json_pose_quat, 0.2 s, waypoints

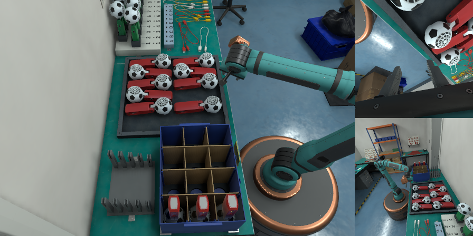R 389 -262 160, -6 -46 -88, 92 -37 13, 54. Base. Camera 596 547 1014, 2 -55 -83, -100 -4 0
{"arm": {"position": [0.389, -0.262, 0.160], "rotation": [0.183, 0.811, 0.533, -0.157], "gripper": 0.054}, "base": [0.000, 0.000, 0.000]}

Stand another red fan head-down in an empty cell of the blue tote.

{"arm": {"position": [0.392, -0.303, 0.141], "rotation": [0.144, 0.888, 0.433, -0.051]}}
